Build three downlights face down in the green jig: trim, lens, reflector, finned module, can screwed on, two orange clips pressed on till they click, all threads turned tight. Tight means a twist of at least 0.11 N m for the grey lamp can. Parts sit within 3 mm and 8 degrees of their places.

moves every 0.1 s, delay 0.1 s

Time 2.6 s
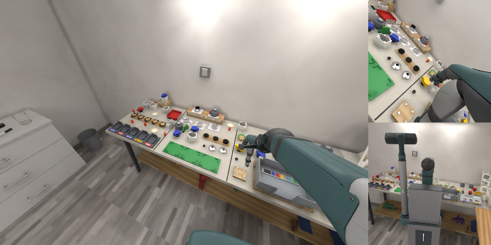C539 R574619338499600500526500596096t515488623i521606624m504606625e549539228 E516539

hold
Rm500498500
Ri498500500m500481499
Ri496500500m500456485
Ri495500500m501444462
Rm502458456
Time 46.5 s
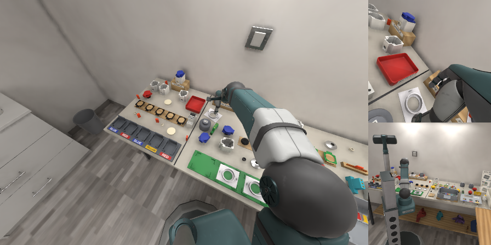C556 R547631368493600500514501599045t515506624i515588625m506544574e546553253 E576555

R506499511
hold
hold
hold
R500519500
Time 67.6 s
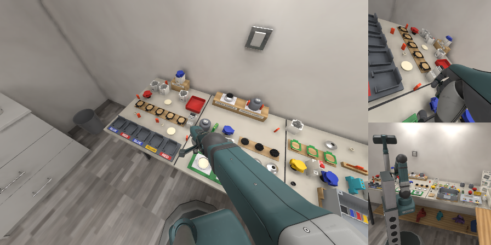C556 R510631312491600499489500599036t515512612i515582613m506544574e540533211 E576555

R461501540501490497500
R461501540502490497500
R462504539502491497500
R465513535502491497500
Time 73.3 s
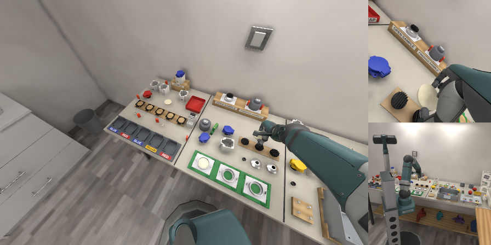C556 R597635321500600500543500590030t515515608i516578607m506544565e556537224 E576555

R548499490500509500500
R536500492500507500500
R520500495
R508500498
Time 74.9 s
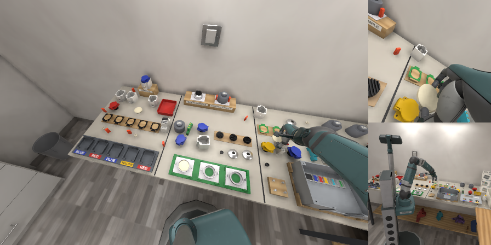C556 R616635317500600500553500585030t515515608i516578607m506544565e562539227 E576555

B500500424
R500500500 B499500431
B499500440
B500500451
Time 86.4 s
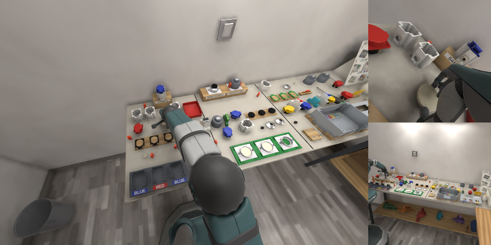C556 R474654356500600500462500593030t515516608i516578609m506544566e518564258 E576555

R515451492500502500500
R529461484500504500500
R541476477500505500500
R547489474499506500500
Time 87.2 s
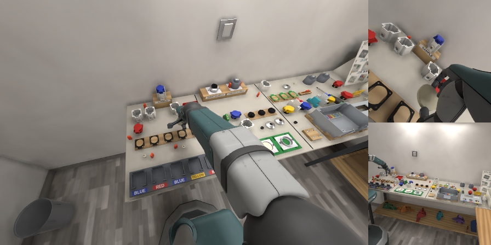C556 R501635341500600500475500597031t515516608i516578609m506545565e531544239 E576555

R552500473499508499500
R552500473499509499500
R551500473499510500500
R552500472499510500500
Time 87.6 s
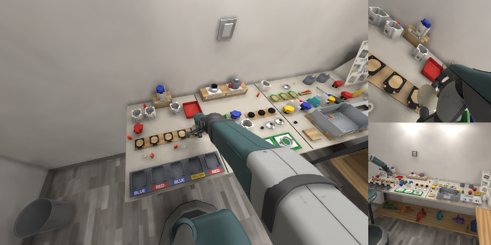C556 R522635330500600500487500599031t515516608i516578609m506545565e538538228 E576555

R552500473500510499500
R553500473500511499500
R553500473499512500500
R553500473499512500500
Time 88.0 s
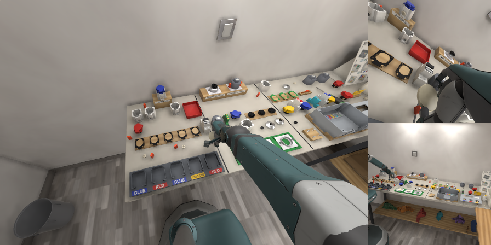C556 R542635319500600501503499600031t515516608i516578609m506545565e543534217 E576555

R552500473499512499500
R550500474500512499500
R542499478500510500500
R532499484500508500500
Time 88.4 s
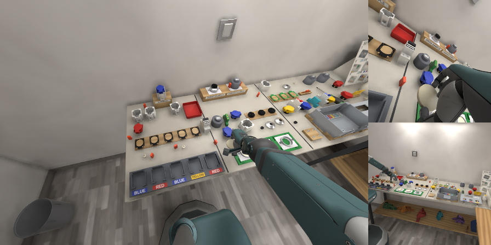C556 R561635308500600501520499598031t515516608i516578609m506545565e546532209 E576555

R519500492
R509500497
R504500499499500500500
hold
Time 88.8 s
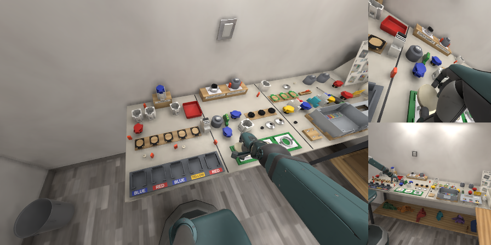C556 R567635305500600500525500597031t515516608i516578609m506545565e546532206 E576555

R501500500500500500500
hold
hold
B501500500
B506500500
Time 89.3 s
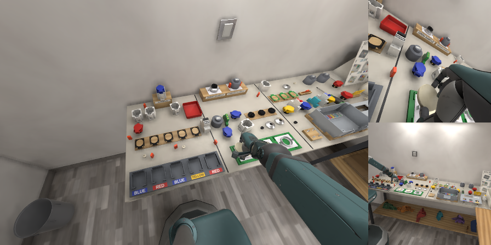C556 R568635305500600500525500597031t515516608i516578609m506545565e546532207 E576555

B516500500
B529500500
B540500500
B550500500
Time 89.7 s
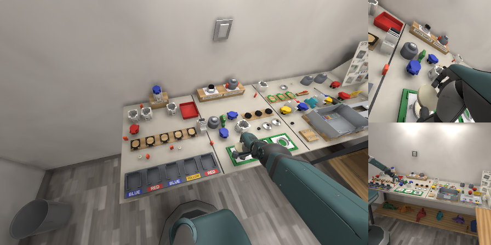C556 R568635305500600500525500597031t515516608i516578609m506545565e545532206 E576555

B558500500
B565500500
B569500500
B570500500
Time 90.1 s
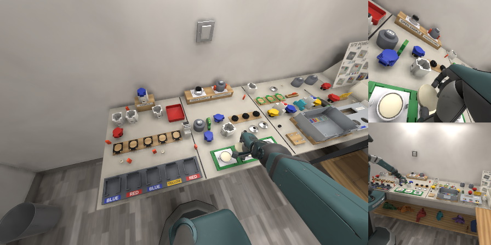C556 R568635305500600500525500597031t515516608i516578609m506545565e543532206 E576555

B569500500
B566500500
B561500499
B554500499
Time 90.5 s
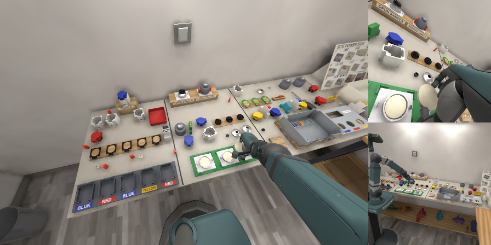C556 R568635305500600500525500597031t515516608i516578609m506545565e543532206 E576555

B546500500
B536500500
B523500500
B511500500
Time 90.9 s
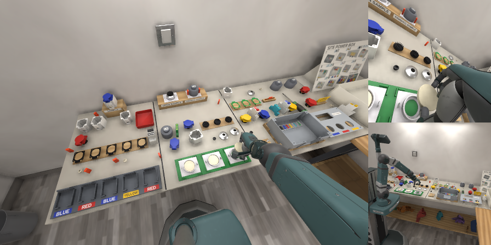C556 R567635305500600500525500597031t515516608i516578609m506545565e545532206 E576555

hold
hold
hold
hold
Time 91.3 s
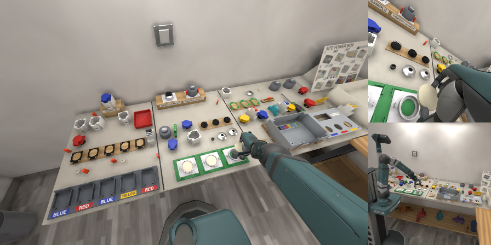C556 R568635305500600500525500597031t515516608i516578609m506545565e546532207 E576555

R500514500
R500527500
R500534500
R501530500
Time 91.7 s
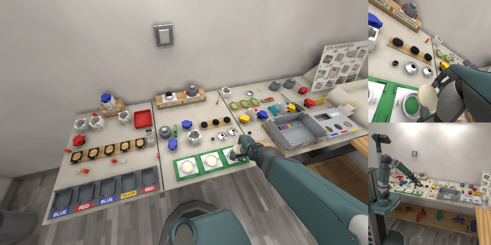C556 R568642305500600500525500597031t515516608i516578609m506545565e547532210 E576555

R500526499
R500521500
R500516500
R500511499t500502499
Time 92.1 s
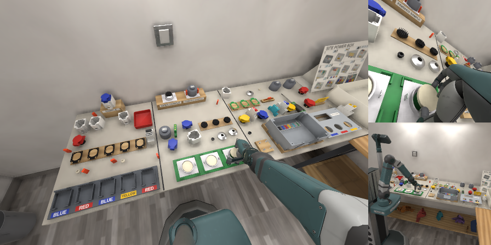C556 R568652305500600500525500597031t515516608i516578609m506545565e549534218 E576555

R500506499t500501500i500499500
Rt500499502i500501502
Rt499498503i499503504
hold
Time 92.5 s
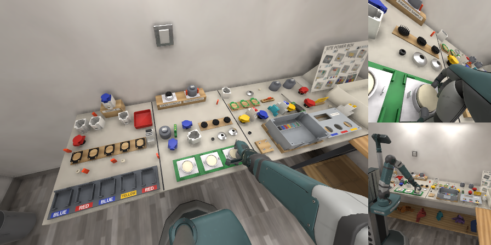C556 R568654305500600500525500597032t515515609i516579609m506545565e550535221 E576555

Rt500498503
Ri500503502
R501501500
R501500500i500504502
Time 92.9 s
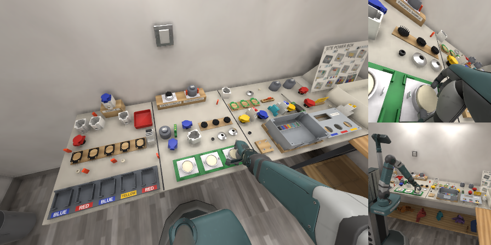C556 R568654305500600501525499597034t515513612i515578611m506545565e550535220 E576555

hold
Ri499505502
hold
Ri499506502
R501499501
R501487501
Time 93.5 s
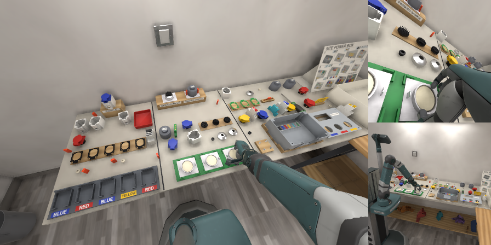C556 R568654305500600500525499597034t515513612i516579612m506545565e550535220 E576555

R500473502i499506501
R498457504i500499499m500499504
R496451510500498500500t500499500i500497499m500499505
R491459526500496500500m500500506
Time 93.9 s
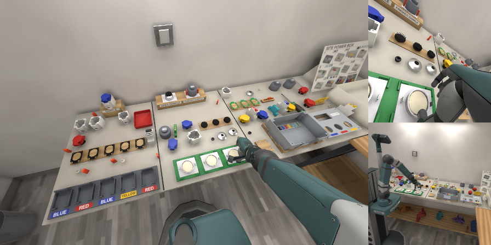C556 R568644306500600500525500597037t515513612i515585614m506544566e548533213 E576555

R485473541500494500500m500500505
R482487551500494500500
R481495551500494500500
R483499542500495500500m500500501
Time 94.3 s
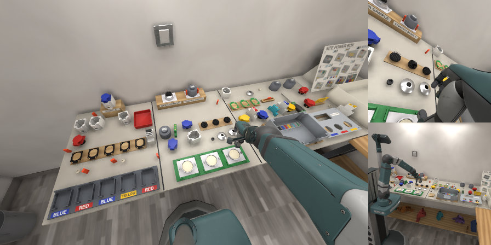C556 R563631320500600500518500598036t515512612i515582613m506544573e547534216 E576555

R487500531
R493500516501499500500
hold
hold
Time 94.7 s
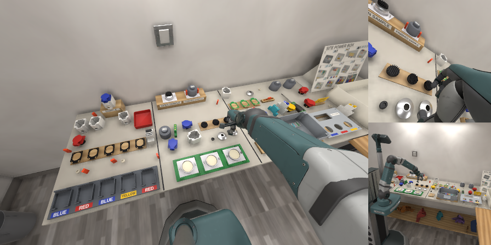C556 R558631333500600500513501599036t515512612i515582613m506544574e548537227 E576555

R499500500500500500500
hold
hold
hold
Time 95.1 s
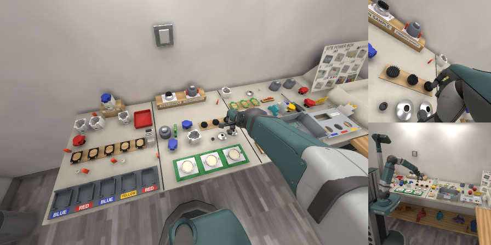C556 R557631334500600500513500599036t515512612i515582613m506544574e548537227 E576555

Rt501498503i500503504
Rt503491509i500511510
Rt502484511i500519511
Rt498480508i501518506
Rt499485503
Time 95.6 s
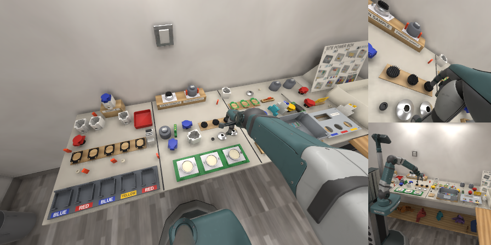C556 R557631334500600500513500599056t517500622i514599624m506544574e547537227 E576555

Rt500493500i501504499
Rt500497499
hold
hold
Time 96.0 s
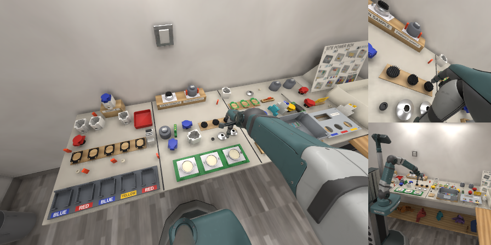C556 R557631334500600500513500599070t516489623i515605624m506544574e548537227 E576555

R500505499t499503501i500496501
R500510499t500517502i500482502
R500514499
R499513500t500513500i500486500
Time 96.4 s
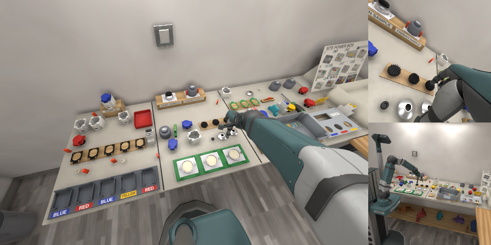C556 R557634334500600500513500599057t516497625i515594626m506544574e548538228 E576555

R499513500t500507500i500496500
R499513499t499503500i499498500
R500513499t500503500i500496500
R500514499t500506500i500492500m500500497
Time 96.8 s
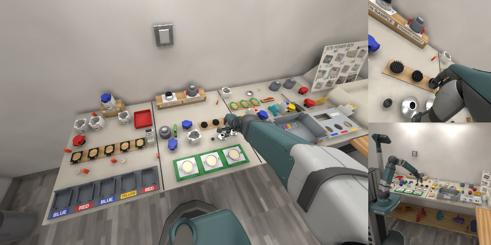C556 R557639333500600500513500599043t515507625i515586625m506544574e548539230 E576555

R500521500t500500499i500499500m500500501
R500528500t500499500i500503500m500500501
R500529500
R500524499t500499500
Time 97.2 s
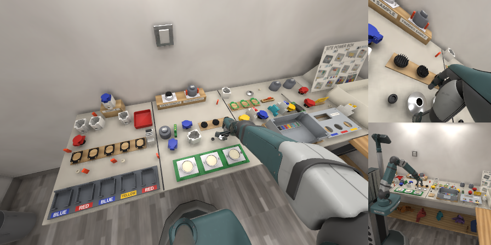C556 R557649333500600500513500599041t515508624i515584625m506544574e548541235 E576555

R500518499
R500512500
R500507500
R500502500
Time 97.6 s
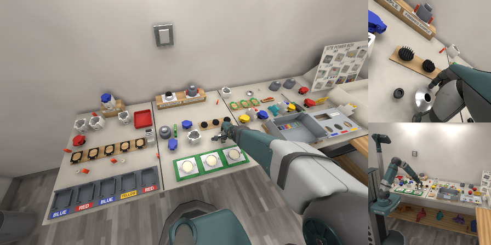C556 R557656333500600500513500599042t515508624i515585625m506544574e549543239 E576555

hold
Rt500505500i500495500
hold
Ri500495500
Rt500504500i500495500
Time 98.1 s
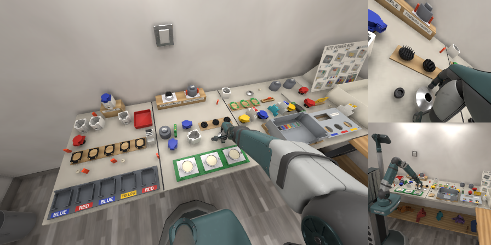C556 R557656333500600500513500599037t515511624i515582625m506544574e549544240 E576555

Ri500495500
Rt500503500i500495500
Rt500500499i500499500
Rt500504500i500496500m500500499
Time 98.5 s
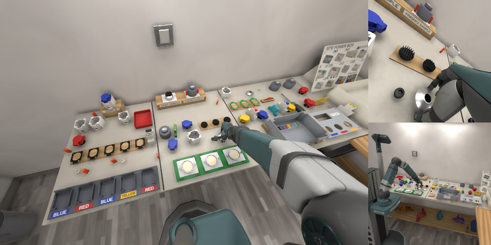C556 R557656333500600500513500599032t515514624i515578625m506544574e549544240 E576555

Rt500506499i500494499m500500497
Rt501508500i501493499
Ri501493499m500500497
Rm500500497
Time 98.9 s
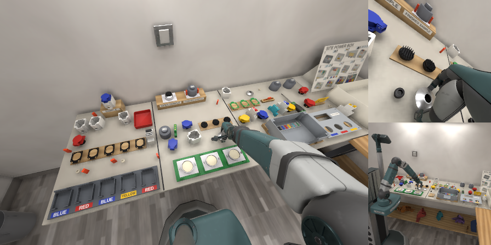C556 R557656333500600500513500599031t515514624i515576625m506544572e549544240 E576555

Rt500507499m500500497
R500498500m500500497
R500487500
R500472500m500500497
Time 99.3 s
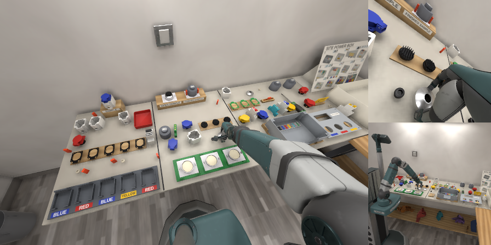C556 R557656333500600500513500599031t516515624i515576625m506544568e549544239 E576555

R499457499
R495450496500499500500
R483455486500496500500
R471466474500494500500
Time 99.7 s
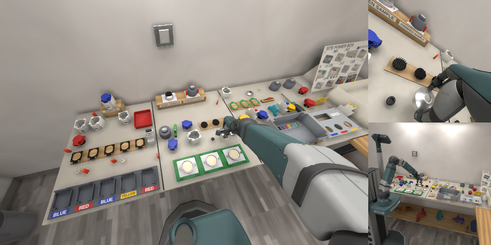C556 R556640333500600500512500599031t515515624i515576625m506544566e548539231 E576555

R461480466500492500500
R456492463499491500500
R453499462499490500500
R452501461499489500500
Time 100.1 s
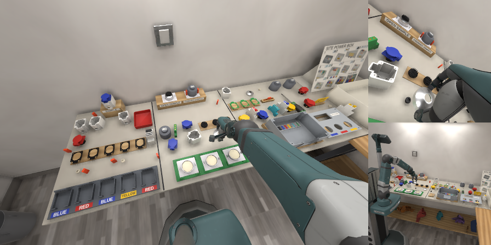C556 R543631321500600500502500600031t515515624i515576625m506544565e544533215 E576555

R452500460500488500500
R452501460500488501500
R451503461499487501500
R452508463499486500500
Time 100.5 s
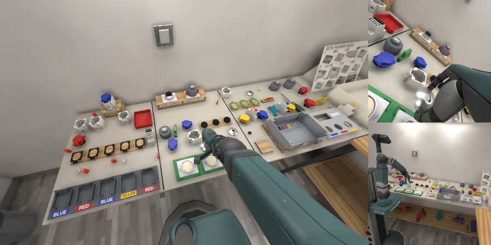C556 R525631305500600501486499599031t515515624i515576625m506544565e542531202 E576555

R458521471499488500500
R466534480499491501500
R478536486499495501500
R490528489500497501500
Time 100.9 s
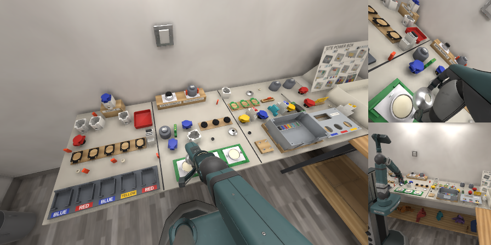C556 R509638293501600500470500595031t515515624i515576625m506544565e542531200 E576555

R497515492
hold
hold
hold
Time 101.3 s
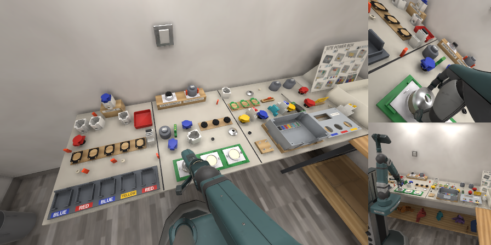C556 R507646289500600500467500594031t515515624i515576625m506544565e540531204 E576555

R500506500
R500512501
R500513501
R500509500500500500500
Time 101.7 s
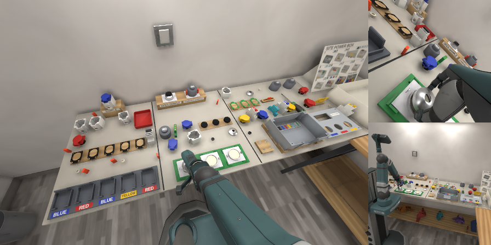C556 R507649290500600500467500594031t515515624i515576625m506544565e540532206 E576555

R501505499
hold
hold
hold
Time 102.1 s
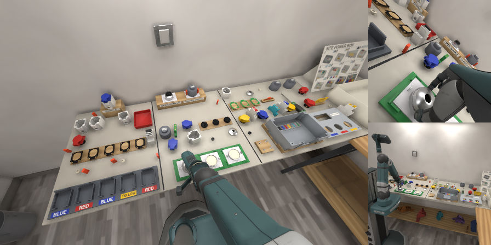C556 R507651290500600500467500595030t515515624i515576625m506544565e539532208 E576555

Rt500504500i500496500
Rt500501500i500499500
Rt500498500i500502500
Rt500496500i500504500
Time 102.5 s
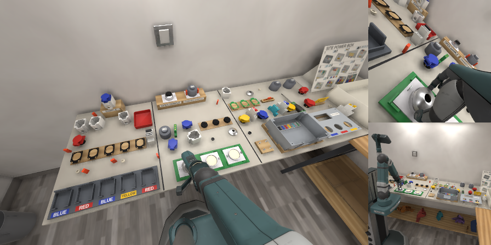C556 R507651290500600500467500595032t515514624i515577626m506544565e539532208 E576555

Rt500492500i500508500m500500502
Rt500494500m500499505
Rt500497500m500500506
Rm500500506
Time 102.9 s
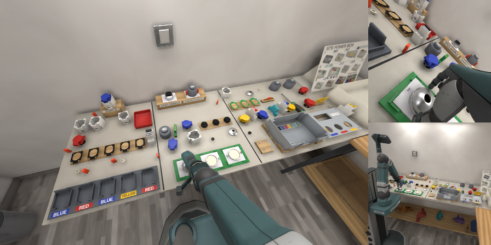C556 R507651290500600500467500595042t515507624i515585626m506543569e539532208 E576555

hold
hold
R498487504m500500501
R498474508
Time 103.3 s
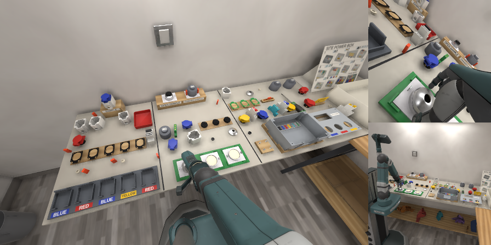C556 R507649290500600500467500595042t515507624i515585626m506544573e539532207 E576555

R505461509500502500500m500500501
R516457509500505500500
R530465515500509500500
R540479524500512500500
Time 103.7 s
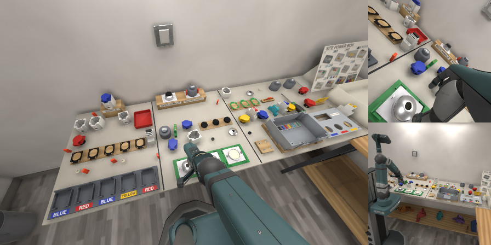C556 R512634295500600500474500596042t515507624i515585626m506543574e543531198 E576555

R546491531500513500500
R548497534500513500500
R549500534500513500500
R550501535500512500500
